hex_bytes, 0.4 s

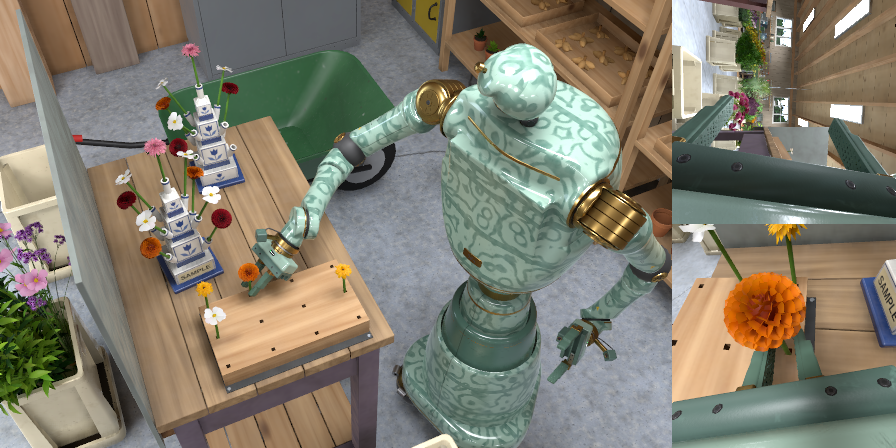R -247 1381 1016, -65 60 -46, -61 -6 79, 22. L 512 1547 890, -67 -17 -72, 4 -98 20, 110. Base. Camera 2330, -2 75 66, 100 3 0

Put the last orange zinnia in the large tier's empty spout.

7F77FB802800800800EA4800800800800800800000800800800
